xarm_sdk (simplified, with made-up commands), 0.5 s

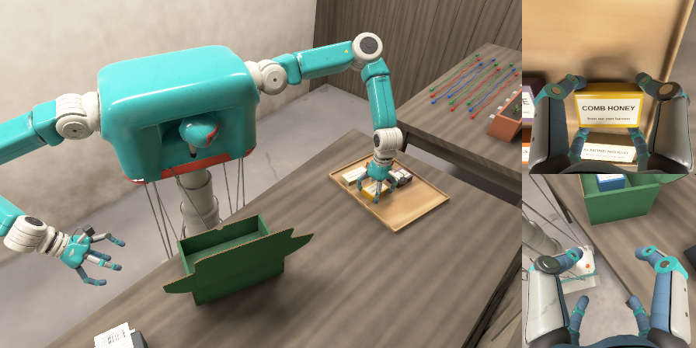R 297 -295 871, 18 69 -71, 57 -65 -49, 91, tips 0 -52 123, 53 0 123, 0 53 123, -53 0 123. L 298 563 807, 1 1 -100, 84 -54 1, 85, tips 0 53 124, 47 0 123, 0 -45 123, -45 0 123. Base. Camera 954 -121 1676, -69 27 -67, 38 92 -2
right.set_servo_cartesian([296.9, -295.1, 870.8, -145.1, -30.6, 21.7])
right.set_gripper_position(617)
right.move_thumb(0.0, -52.3, 122.7)
right.move_index(52.6, 0.0, 123.2)
right.move_middle(0.0, 52.6, 123.1)
right.move_ring(-52.8, 0.0, 123.2)
left.set_servo_cartesian([298.4, 562.9, 806.8, 179.6, -0.9, 57.6])
left.set_gripper_position(572)
left.move_thumb(0.0, 53.2, 123.6)
left.move_index(47.3, 0.0, 123.4)
left.move_middle(0.0, -45.1, 123.0)
left.move_ring(-45.3, 0.0, 123.2)
base.move(0.0, 0.0, 0.0)

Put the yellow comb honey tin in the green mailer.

right.set_servo_cartesian([297.0, -295.1, 870.7, -145.1, -30.6, 21.7])
right.move_thumb(0.0, -52.5, 122.7)
right.move_index(53.1, 0.0, 123.2)
right.move_middle(0.0, 52.9, 123.0)
right.move_ring(-53.2, 0.0, 123.1)
left.set_servo_cartesian([298.4, 561.9, 816.4, 179.6, -1.0, 57.6])
left.set_gripper_position(424)
left.move_thumb(0.0, 35.5, 122.5)
left.move_index(21.2, 0.0, 118.4)
left.move_middle(0.0, -18.1, 116.9)
left.move_ring(-19.5, 0.0, 118.0)
